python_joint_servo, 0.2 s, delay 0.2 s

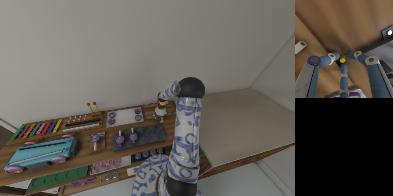R joints 23 34 16 108 -13 40 -120, 496 -82 797, -1 1 -100, -50 87 1, 24, tips 0 -20 146, 17 10 146, -17 11 146. Torso joints 454. Base. Camera 22 132 1486, 73 -17 -66, -22 -98 0
arm.servo_j([0.409, 0.592, 0.275, 1.885, -0.224, 0.703, -2.096])
arm.gripper.move(0.024)
arm.move_thumb(0.000, -0.020, 0.146)
arm.move_index(0.017, 0.010, 0.146)
arm.move_middle(-0.017, 0.011, 0.146)
torso.move(0.454)
base.move(0.000, 0.000, 0.000)

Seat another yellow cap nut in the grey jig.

arm.servo_j([0.417, 0.602, 0.281, 1.873, -0.218, 0.704, -2.105])
arm.gripper.move(0.015)
arm.move_thumb(0.000, -0.016, 0.146)
arm.move_index(0.013, 0.008, 0.146)
arm.move_middle(-0.013, 0.008, 0.146)
